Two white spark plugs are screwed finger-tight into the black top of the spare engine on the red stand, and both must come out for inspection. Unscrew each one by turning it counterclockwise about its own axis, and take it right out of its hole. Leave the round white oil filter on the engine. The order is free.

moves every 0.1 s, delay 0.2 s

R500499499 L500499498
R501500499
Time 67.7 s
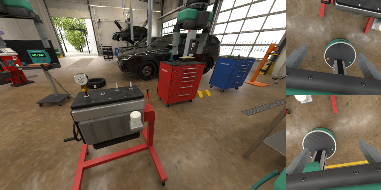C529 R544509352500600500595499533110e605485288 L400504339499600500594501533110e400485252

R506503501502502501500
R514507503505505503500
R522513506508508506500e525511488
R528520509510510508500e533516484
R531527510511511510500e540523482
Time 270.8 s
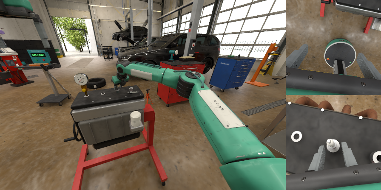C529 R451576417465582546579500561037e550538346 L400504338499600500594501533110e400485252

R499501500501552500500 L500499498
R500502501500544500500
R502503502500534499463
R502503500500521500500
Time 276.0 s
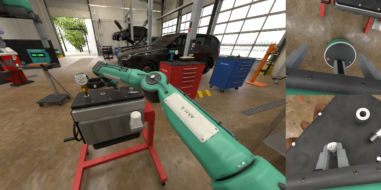C529 R450577419518582555595500469016e520535337 L400504338500600500594501533110e400485252

R502496495499461500500e549496512
R503496495499460500500e544504512
R503496495499460500500
R503496495500459499500
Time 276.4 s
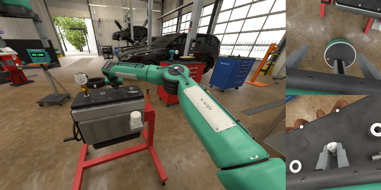C529 R450577418491582557599500514016e536532341 L400504338500600499594501533110e400485251

R504495496500459499500
R504495496500459500500
R505495497500460500500e502524506
R505496497500460500500e489521504
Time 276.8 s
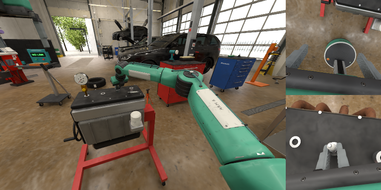C529 R450577418461582542574500568016e551539345 L401504338500600500594501533110e400485251

R504496498500462500500e473518502 L501498497
R504497499501466500500e465513498
R503498499501473500500
R503499499501482501500
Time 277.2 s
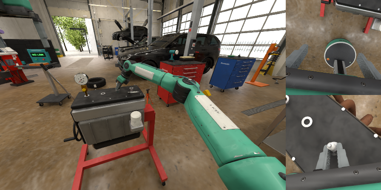C529 R450577418445582513524501597016e548548347 L400504338500600500594501533110e400485251

R503499499500490501500 L502499499
R503499499500497500521
R504499499500502500500
R505498500500510500500
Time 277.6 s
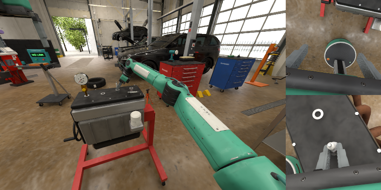C529 R449577418443582497495500600016e536550346 L400503338500600500594501533110e400485252

R504496499500521500500
R503495497500532500500e538490504 L501499499
R503495496500540500500
R502497496500545500500
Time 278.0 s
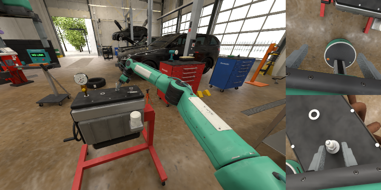C529 R450576419443582506510500599037e543550347 L400503338499600500594501533110e400485252

R500498496500547500500
R498499497500548500500e482471490 L500500499
R497500497499550500500
R498499498500553500500
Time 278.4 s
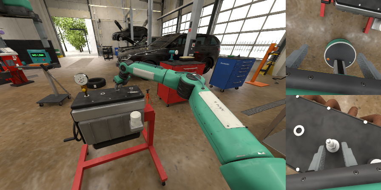C529 R451575418458582539567500574037e552540347 L400503338499600500594501533110e400485252

R499500500500554500500e436493484
R499502501500552500500
R500502501500544500500
R501504501500534500463
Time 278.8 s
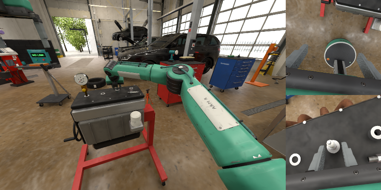C529 R450576418496582557600500508037e534532341 L400504338499600500594501533110e400485252

R503503500500521500500
R503501498500510500500
hold
R502499499500498500500
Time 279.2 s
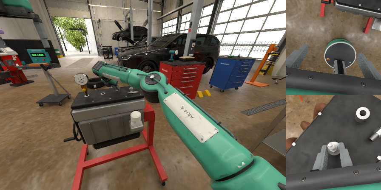C529 R450577419524582552591500458016e511538333 L400504338500600500594501533110e400485252

R501498498500490500500
R501498497500482500500e529487511
R501497497500473500500
R502496496499466500500
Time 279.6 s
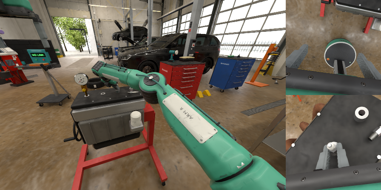C529 R450577419522582553592500461016e513538334 L400504338500600500594501533110e400485252

R502496496499462500500e549494514
R502495495500461500500e546500512
R503495495500460500500e541508512
R503495496500460499500e534515511
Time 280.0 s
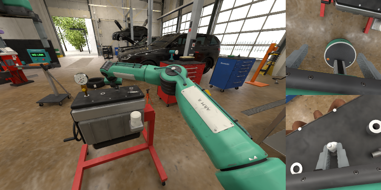C529 R450577418495582557600501507016e534532340 L400504338500600499594501533110e400485251

R504495496500459499500e527520510
R504495496500459500500e519524509
R504495497500460500500
R504495497500460500500
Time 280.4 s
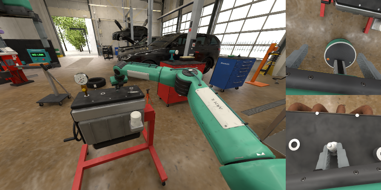C529 R450577418464582545578500562016e550537345 L400504338500600500594501533110e400485251

R504495498500461500500
R504496499501464500500
R503497499501470501500
R502498499501477501500
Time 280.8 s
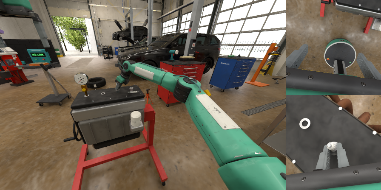C529 R450577418446582517531501595016e549547347 L401504338500600500594501533110e400485251

R502498499500486501500
R503499499500493501500
hold
hold
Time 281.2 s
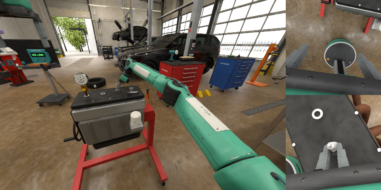C529 R450577418443582497496500600016e536550346 L400504338500600500594501533110e400485252

R503498499500503500521 L502499499
R504498500500507500500
R505496499500516500500e526496505
R504496498500526500500e536492505
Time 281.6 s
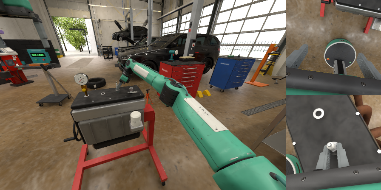C529 R450577418443582497495500600019e535550346 L400504338500600500594501533110e400485252

R503496496500536500500e536486502
R502497495500543500500e525480498
R501497496500546500500e507474495
R499498497500547500500e489472492
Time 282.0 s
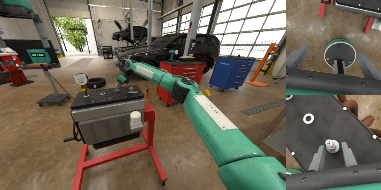C529 R451576418446582518531500595037e549547348 L400504338499600500594501533110e400485252

R498499497500549500500
R498500498499552500500 L499500499
R498500499500554500500e441487484
R498502500500553500500
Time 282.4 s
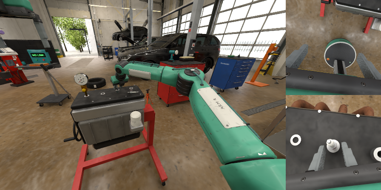C529 R451575417470582549585500553037e548535345 L400504338499600500594501533110e400485252

R499501501500548500500
R501503502500540500500 L502499499
R502503501500528499463
R503503499500515500500
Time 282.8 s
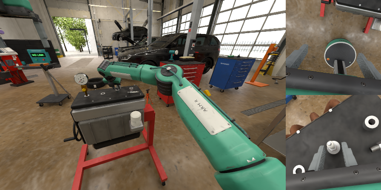C529 R450576418510582556598500482037e523533337 L400504338500600500594501533110e400486252

R503501498500506500500
R502500498500500500500
R501499498500494500500
R501499497499486500500e523488508
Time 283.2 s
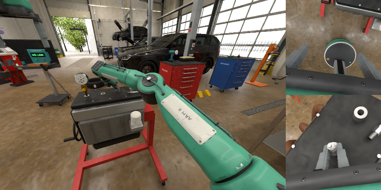C529 R450577419525582552590500456016e509539332 L400504338500600500594501533110e400485252

R501498497499477500500
R501497496499469500500
R502496495499464500500
R502496495499461500500e548498514
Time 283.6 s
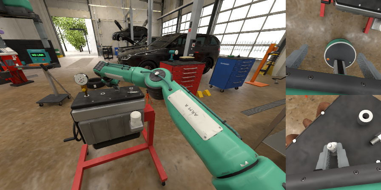C529 R450577419515582556596500474016e519534336 L400504338500600500594501533110e400485252

R503496495499460500500e544504512
R503496495500460500500e539510511
R503496495500460500500
R504495496500459500500
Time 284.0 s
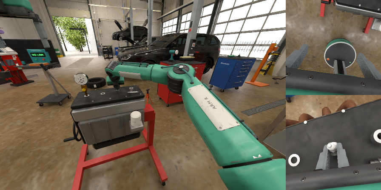C529 R450577418483582555596500529016e541532342 L400504338500600500594501533110e400485251

R504495496500459499500 L501498497
R505495497500460499500
R504496498500461500500e489523504
R504496498500462500500e475518501
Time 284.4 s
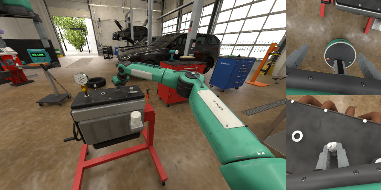C529 R450577418455582536563500578016e552541346 L400504338500600499594501533110e400485251

R503497499501466501500e466514499
R503498499501473501500
R503499499501481501500
R503499499500490500500
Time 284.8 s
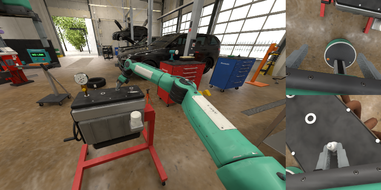C529 R450577418443582507513500599016e544549347 L400504338500600500594501533110e400485251

R503499499500497500521 L502499499
R504499499500502500500
R504498500500510500500
R504496499500521500500
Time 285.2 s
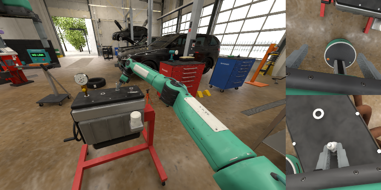C529 R450577418443582497495500600021e535550346 L400504338500600500594501533110e400485252

R503495497500531500500e537491504
R503496496500539500500e531481500 L501499498
R502497496500544500500
R500498496500546500500
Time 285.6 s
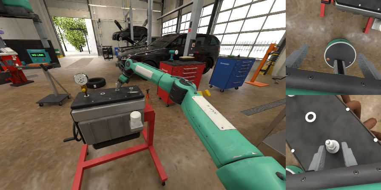C529 R451576418445582513523500597037e547548348 L400504338499600500594501533110e400486252

R499499497500547500500
R498499497500550500500e465473488
R498499498500553500500
R498500499500554500500
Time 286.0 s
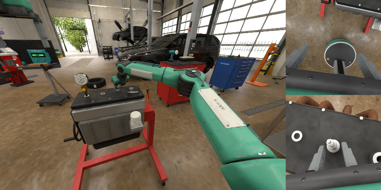C529 R451576418464582545578500563037e550536345 L400504338499600500594501533110e400486252

R499502501500552500500e428506482
R500503502500545500500
R501502501500535500463
R502503500499523500500
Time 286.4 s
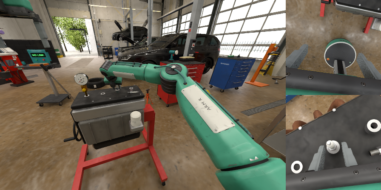C529 R450576418505582557600500491037e527531338 L400504338499600500594501533110e400486252

R502502499500511500500
hold
R502500498500498500500
R501500498499490500500
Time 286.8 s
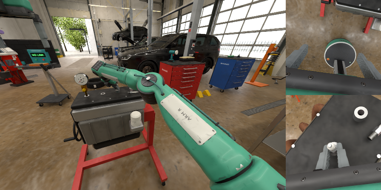C529 R450577419525582552590500456016e509538332 L400504338500600500594501533110e400486252

R501499497499483500500
R501498497500474500500e541483513
R501497496499467500500
R502497495499462500500
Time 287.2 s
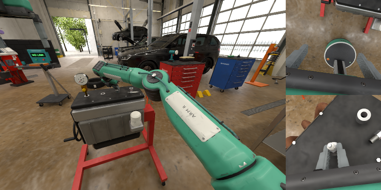C529 R450577419519582555595500468016e516535335 L400504338500600500594501533110e400486252

R502496495499460500500
R503496495499460500500e542507512
R503496495499460500500e535512510
R504496496500460499500e528519510
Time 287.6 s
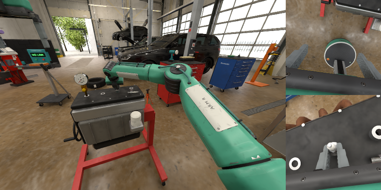C529 R450577418488582557598500520016e538531341 L400504338500600499594501533110e400485251

R504496496500459499500e519525510
R504496497500459500500e510526508
R505496497500460500500e498527507
R504496498500461500500e485525503 L501499497
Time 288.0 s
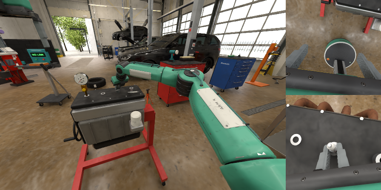C529 R450577418459582540570500572016e551538345 L401504338500600500594501533110e400485251

R504497499500463500500
R503498499501469500500
R503499499501477501500
R503499499500485501500
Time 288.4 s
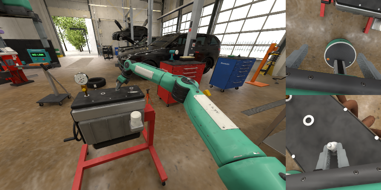C529 R450577418444582510519501598016e546548347 L400504338500600500594501533110e400485251

R503499499500492500500 L502499499
hold
hold
hold
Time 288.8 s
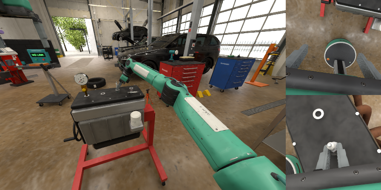C529 R450577418443582497494500600016e535549346 L400504338500600500594501533110e400485252

R504499499500502500521
R504499500500506500500
R505497499500516500500
R504495498500526500500e538493504
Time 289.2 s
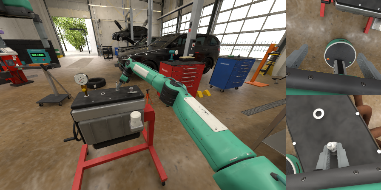C529 R450577418443582497495500600019e535550346 L400504338500600500594501533110e400486252

R504495497501535500500e537485502
R502496496500542500500e525477497
R500498495500545500500 L500499499
R499499497500547500500
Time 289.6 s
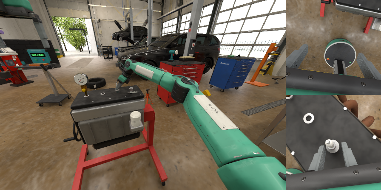C529 R451576418446582517530499595037e549546347 L400504338499600500594501533110e399486252

R498499497499549500500
R499499498499552500500e457476486
R499500499500553500500 L500499498
R498500500501553500500 Le503500502
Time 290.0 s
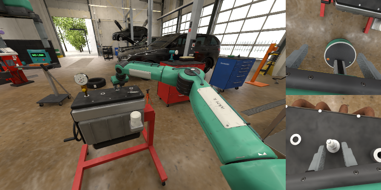C529 R451576417469582548584500555037e548534344 L400504339499600500594501533110e400486252

R499502501500549500500
R500503502500541500500
R502504501500529500463
R502503499500517500500
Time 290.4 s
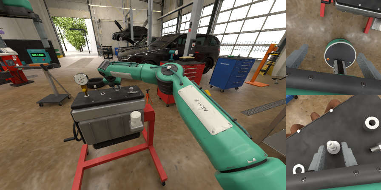C529 R450576418509582557599500483037e524531337 L400504338499600500594501533110e401485252

hold
R502500498500500500500 L503499499
R501500498500494500500
R501499497499487500500e520489507
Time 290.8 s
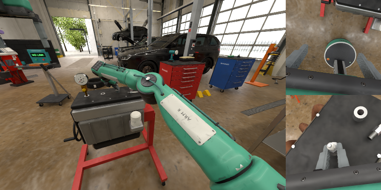C529 R450577419525582552590500456016e509538332 L400504338500600500594501533110e401485252

R501498497499478500500
R501497496499470500500
R502496495499464500500
R502496495499461500500e549495513
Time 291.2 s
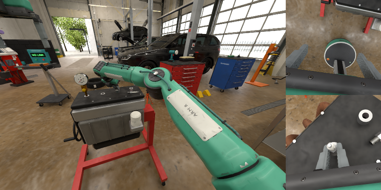C529 R450577419516582556596500473016e519533335 L400504338500600500594501533110e401485252

R503496495500460500500
R503496495500460500500 L501498497
R503496495500460500500
R504495496499460499500e523523510
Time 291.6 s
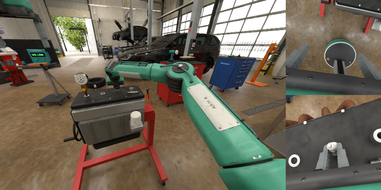C529 R450577418484582555596500528016e540530341 L400504338500600500594501533110e401485251

R504495496500459499500e515524508
R504495497500459500500e504526507
R505496497500460500500e491526506
R504496498500462500500e476523503
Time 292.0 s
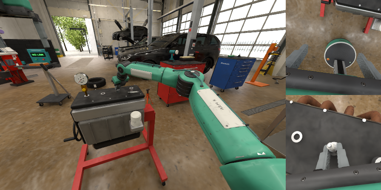C529 R450577418456582537564500577016e552539346 L400504338500600500594501533110e401485251

R503497499500466501500e466517499
R503498499501472501500
R503499499501481501500
R503499499500489500500
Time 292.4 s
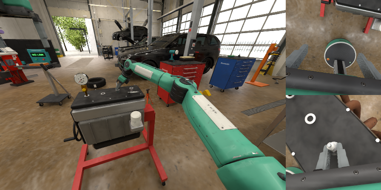C529 R450577418444582507514501599016e544548347 L400504338500600500594501533110e401485251

R503499499500496500521 L502499498
R504499499500502500500
R504498499500509500500
R504497499501519500500
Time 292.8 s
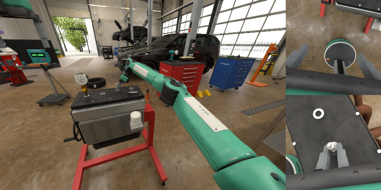C529 R450577418443582497495500600023e535549346 L400504338500600500594501533110e401485252

R503496498501530500500
R503495496500539500500e532482500 L501499499
R501495495500543501500e518473496
R500497496500546501500e501470493
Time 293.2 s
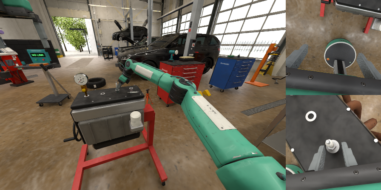C529 R451576418445582513522499598037e547548348 L400504338499600500594501533110e400485251

R499499497499547500500e482470490
R498500498499550500500
R498500498500553500500
R499500499500554500500e438490483 L500499498
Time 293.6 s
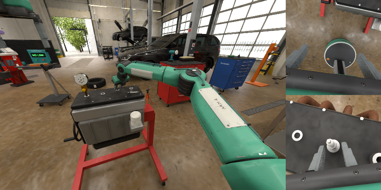C529 R451575417463582544577500564037e550535345 L400504338499600500594501533110e400485252

R499501501500552499500 L500499498
R499501501500545499500
R500504501500536500463
R503503501500524500500
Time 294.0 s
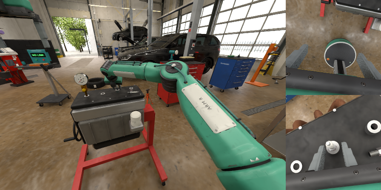C529 R450576418504582557600500493037e527529338 L400504338499600500594501533110e401485252

R503501499500513500500
R502500498500504500500
R502500498500498500500 L502499499
R501499498500491500500
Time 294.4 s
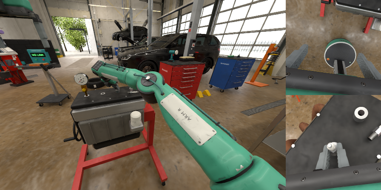C529 R450577419525582551590500456016e509538332 L400504338500600500594501533110e401485252

R501498497500484500500
R501497496500475500500e540482513
R501496495499467500500e547482513
R502496495499462500500e550490514
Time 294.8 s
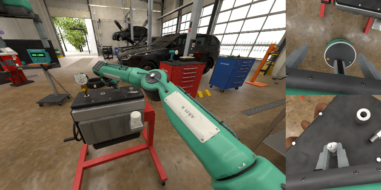C529 R450577419519582554594500467016e515535334 L400504338500600500594501533110e401485252

R502496495499460500500e548499514
R503496495499460500500
R503496495500460500500
R504495495500460500500
